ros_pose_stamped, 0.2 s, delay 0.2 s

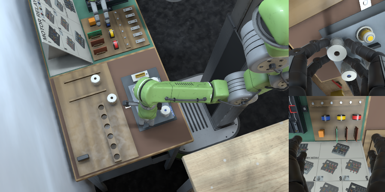R 415 -330 208, 0 0 -100, 0 100 0, 126, tips 18 -74 147, 18 74 147, -18 74 147, -18 -74 147. L 363 122 70, 0 0 -100, -42 -91 0, 25, tips 19 21 146, 18 -20 146, -18 -20 146, -18 21 146. Base. Camera 513 488 1261, -13 -35 -93, -94 33 1
right_pose: {position: {x: 0.4153, y: -0.3302, z: 0.2082}, orientation: {x: 0.000, y: 1.000, z: -0.002, w: 0.001}}
right_gripper: {position: 0.1261}
right_thumb: {thumb_x: 0.0184, thumb_y: -0.0738, thumb_z: 0.1467}
right_index: {index_x: 0.0184, index_y: 0.0737, index_z: 0.1467}
right_middle: {middle_x: -0.0184, middle_y: 0.0737, middle_z: 0.1467}
right_ring: {ring_x: -0.0184, ring_y: -0.0737, ring_z: 0.1467}
left_pose: {position: {x: 0.3630, y: 0.1215, z: 0.0695}, orientation: {x: 0.977, y: -0.214, z: 0.001, w: 0.001}}
left_gripper: {position: 0.0254}
left_thumb: {thumb_x: 0.0193, thumb_y: 0.0210, thumb_z: 0.1456}
left_index: {index_x: 0.0184, index_y: -0.0204, index_z: 0.1459}
left_middle: {middle_x: -0.0184, middle_y: -0.0204, middle_z: 0.1456}
left_ring: {ring_x: -0.0184, ring_y: 0.0207, ring_z: 0.1457}
base: {forward: 0.0000, left: 0.0000, turn_left: 0.000}

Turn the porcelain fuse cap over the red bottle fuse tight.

right_pose: {position: {x: 0.4151, y: -0.3304, z: 0.2082}, orientation: {x: 0.000, y: 1.000, z: -0.002, w: 0.002}}
left_pose: {position: {x: 0.3634, y: 0.1216, z: 0.0709}, orientation: {x: 0.998, y: 0.063, z: 0.000, w: 0.001}}
left_gripper: {position: 0.0301}
left_thumb: {thumb_x: 0.0183, thumb_y: 0.0225, thumb_z: 0.1461}
left_index: {index_x: 0.0184, index_y: -0.0225, index_z: 0.1464}
left_middle: {middle_x: -0.0184, middle_y: -0.0233, middle_z: 0.1467}
left_ring: {ring_x: -0.0184, ring_y: 0.0230, ring_z: 0.1467}
base: {forward: 0.0000, left: -0.0001, turn_left: 0.000}
